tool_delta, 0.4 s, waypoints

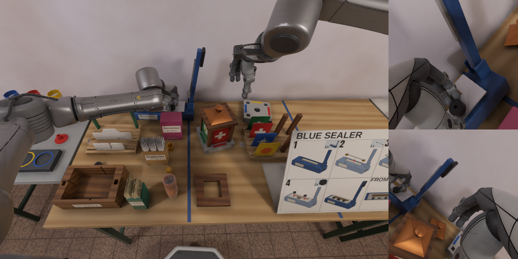R 136 331 445, 0 100 0, -15 0 99, 64, tips 12 11 134, 26 91 135, 7 91 136, -11 43 71. L -104 569 607, 0 100 -1, -33 -1 -94, 31, tips 15 -27 134, 25 -74 136, 6 -74 136, -11 -44 71. Base. Head 2 50. Camera 654, 0 77 64, 100 0 0

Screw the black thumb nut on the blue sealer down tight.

R499500500500500500501t500499500i500500500m500500500r500500499 L502498500501500410499t500500500i500502500m500501500r500500500 B500500500
